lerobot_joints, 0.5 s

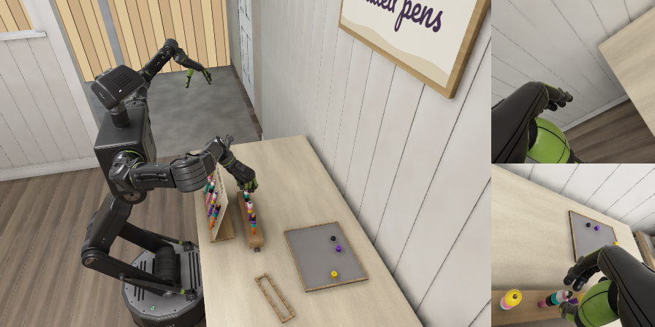R joints 120 41 -121 123 -112 81 -68, 456 -191 156, -1 0 -100, 87 -49 -1, 21, tips 15 29 124, 24 65 126, 6 65 125, -10 41 66, -21 39 60. L joints 89 93 -43 116 -88 99 -151, 339 432 347, 0 0 -100, -99 -10 0, 96, tips 15 12 123, 21 -106 124, 4 -106 125, -13 -107 122, -28 -104 102. Torso joints 415. Base. Camera 311 -1145 1035, 12 78 -62, 98 -19 -5
{"right_j1.pos": 120.0, "right_j2.pos": 41.3, "right_j3.pos": -121.1, "right_j4.pos": 123.4, "right_j5.pos": -112.2, "right_j6.pos": 81.0, "right_j7.pos": -68.0, "right_grip.pos": 22, "right_thumb_x.pos": 14.9, "right_thumb_y.pos": 28.9, "right_thumb_z.pos": 124.3, "right_index_x.pos": 23.9, "right_index_y.pos": 65.1, "right_index_z.pos": 125.7, "right_middle_x.pos": 5.8, "right_middle_y.pos": 65.0, "right_middle_z.pos": 125.1, "right_ring_x.pos": -9.7, "right_ring_y.pos": 40.6, "right_ring_z.pos": 65.6, "right_little_x.pos": -21.4, "right_little_y.pos": 38.7, "right_little_z.pos": 59.8, "left_j1.pos": 89.4, "left_j2.pos": 92.9, "left_j3.pos": -43.3, "left_j4.pos": 116.2, "left_j5.pos": -87.6, "left_j6.pos": 98.8, "left_j7.pos": -151.4, "left_grip.pos": 100, "left_thumb_x.pos": 15.0, "left_thumb_y.pos": 12.0, "left_thumb_z.pos": 123.1, "left_index_x.pos": 21.1, "left_index_y.pos": -105.7, "left_index_z.pos": 124.2, "left_middle_x.pos": 4.0, "left_middle_y.pos": -106.2, "left_middle_z.pos": 125.3, "left_ring_x.pos": -12.5, "left_ring_y.pos": -106.9, "left_ring_z.pos": 121.5, "left_little_x.pos": -28.1, "left_little_y.pos": -104.4, "left_little_z.pos": 102.2, "t1.pos": 414.9, "forward.pos": 0.0, "left.pos": 0.0, "turn_left.pos": 0.0}

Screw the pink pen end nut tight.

{"right_j1.pos": 121.6, "right_j2.pos": 58.8, "right_j3.pos": -124.3, "right_j4.pos": 122.4, "right_j5.pos": -106.2, "right_j6.pos": 47.1, "right_j7.pos": -133.7, "right_grip.pos": 22, "right_thumb_x.pos": 14.9, "right_thumb_y.pos": 29.0, "right_thumb_z.pos": 124.3, "right_index_x.pos": 24.0, "right_index_y.pos": 65.7, "right_index_z.pos": 125.8, "right_middle_x.pos": 5.8, "right_middle_y.pos": 64.9, "right_middle_z.pos": 125.2, "right_ring_x.pos": -9.7, "right_ring_y.pos": 40.6, "right_ring_z.pos": 64.6, "right_little_x.pos": -21.0, "right_little_y.pos": 39.2, "right_little_z.pos": 59.5, "left_j1.pos": 89.3, "left_j2.pos": 93.0, "left_j3.pos": -43.4, "left_j4.pos": 116.2, "left_j5.pos": -87.6, "left_j6.pos": 98.7, "left_j7.pos": -151.5, "left_grip.pos": 100, "left_thumb_x.pos": 15.0, "left_thumb_y.pos": 11.9, "left_thumb_z.pos": 123.1, "left_index_x.pos": 21.1, "left_index_y.pos": -105.6, "left_index_z.pos": 124.2, "left_middle_x.pos": 3.9, "left_middle_y.pos": -106.2, "left_middle_z.pos": 125.3, "left_ring_x.pos": -12.6, "left_ring_y.pos": -106.9, "left_ring_z.pos": 121.5, "left_little_x.pos": -28.2, "left_little_y.pos": -104.4, "left_little_z.pos": 102.2, "t1.pos": 415.2, "forward.pos": 0.0, "left.pos": -0.1, "turn_left.pos": 0.0}
